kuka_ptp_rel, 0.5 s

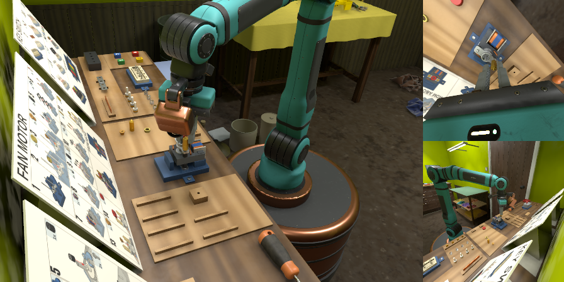R joints -16 -3 103 0 80 -25, 607 154 103, 0 0 -100, -66 75 0, 17. Camera 964 728 565, -49 -66 -57, -82 56 7

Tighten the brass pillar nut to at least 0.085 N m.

PTP_REL {A1 0.03, A2 -0.02, A3 0.03, A4 0.12, A5 0.01, A6 -57.57}
